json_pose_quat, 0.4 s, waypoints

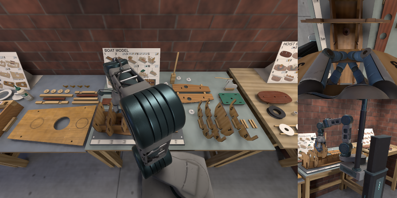R 371 289 127, -1 0 -100, 71 -70 0, 7, tips 0 -13 156, 14 0 156, 0 13 157, -14 0 156. Base. Head 0 52. Camera 15 164 665, 62 0 -78, 0 -100 0
{"arm": {"position": [0.371, 0.289, 0.127], "rotation": [0.001, -0.922, -0.387, 0.003], "gripper": 0.007, "thumb": [0.000, -0.013, 0.156], "index": [0.014, 0.000, 0.156], "middle": [0.000, 0.013, 0.157], "ring": [-0.014, 0.000, 0.156]}, "base": [0.000, 0.000, 0.000], "head": [0.001, 0.899]}

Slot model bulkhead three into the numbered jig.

{"arm": {"position": [0.365, 0.305, 0.112], "rotation": [0.003, -0.921, -0.390, -0.002], "gripper": 0.000, "thumb": [0.000, -0.001, 0.149], "index": [-0.003, 0.000, 0.147], "middle": [0.002, -0.010, 0.142], "ring": [0.003, 0.000, 0.146]}}
